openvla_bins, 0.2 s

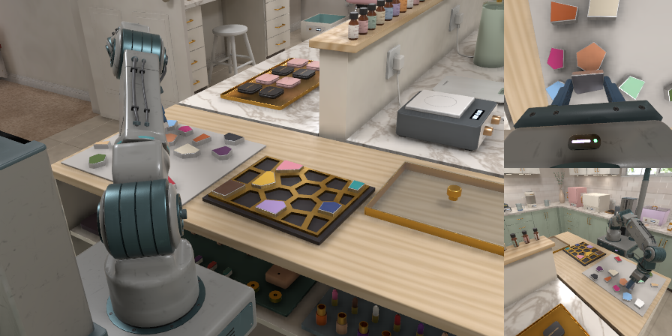R -268 -117 1441, 31 88 36, -54 48 -69, 58. Camera 609, -5 -88 -47

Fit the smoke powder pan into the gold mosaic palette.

128 126 126 128 128 128 112
